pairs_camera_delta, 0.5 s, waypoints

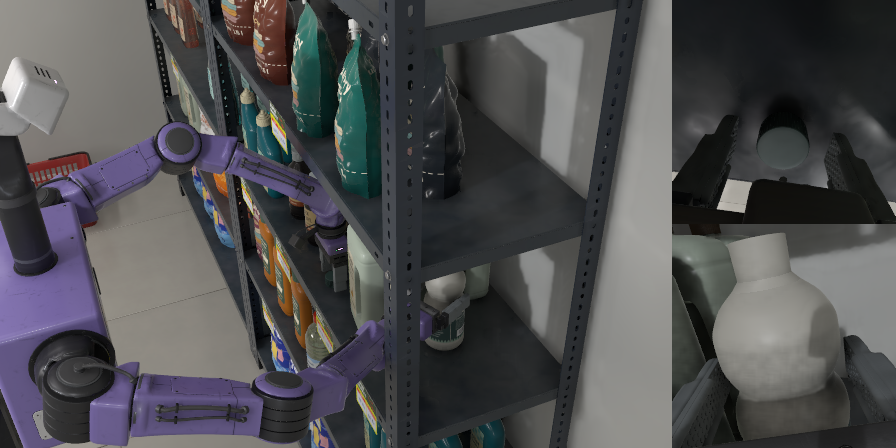R 216 134 1666, 70 -44 56, 71 38 -59, 89. L -5 117 1893, 4 82 57, 36 52 -77, 70. Camera 1213, -5 -81 -58

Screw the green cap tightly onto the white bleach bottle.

R: position x=+7 y=-5 z=+6 rotation rx=-0.1 ry=+0.1 rz=+0.1 grip=-5 | L: position x=+0 y=+6 z=+3 rotation rx=+0.1 ry=+0.1 rz=-0.1 grip=-5
